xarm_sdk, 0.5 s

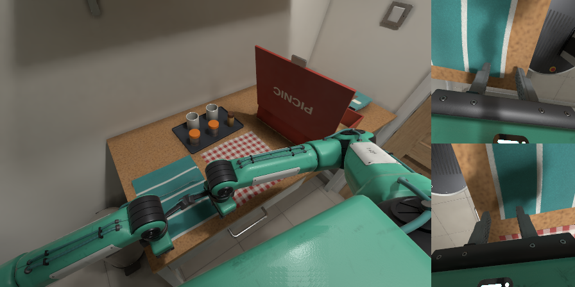R 382 -156 35, 5 0 -100, 99 12 5, 43. L 356 35 37, 3 1 -100, -99 -11 -4, 43. Base. Head -24 48. Camera 126 -33 681, 61 -27 -75, -41 -91 0
right.set_servo_cartesian([381.9, -156.2, 35.5, 177.4, 0.1, 96.9])
right.set_gripper_position(331)
left.set_servo_cartesian([355.6, 35.4, 37.3, -178.0, 0.3, -83.4])
left.set_gripper_position(330)
base.move(0.0, 0.0, 0.0)
head.move(-23.9, 48.1)

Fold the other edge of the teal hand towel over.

right.set_servo_cartesian([386.6, -156.0, 22.2, 177.4, 0.1, 96.9])
left.set_servo_cartesian([359.8, 35.5, 23.8, -177.9, 0.3, -83.4])
base.move(0.0, -0.1, 0.0)
head.move(-23.9, 48.2)
